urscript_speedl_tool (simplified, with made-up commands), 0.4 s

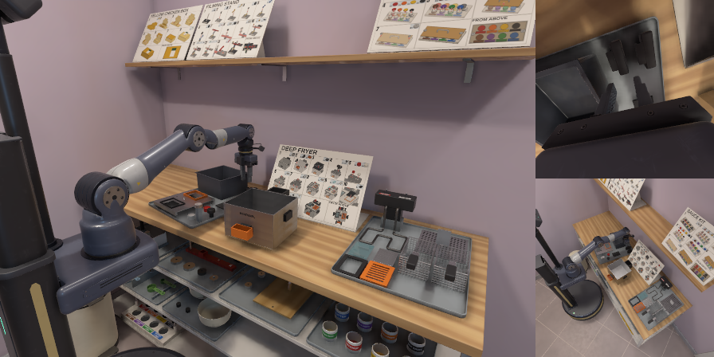R -101 465 1424, 1 100 -1, 73 -1 -69, 34. Base. Camera 563, 0 31 95, 100 0 0

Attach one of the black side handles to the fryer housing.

speedl(in_tool([-0.001, 0.000, 0.023, 0.00, 0.00, 0.00]), a=5)
rq_move(177)
set_base([0.000, 0.000, 0.000])
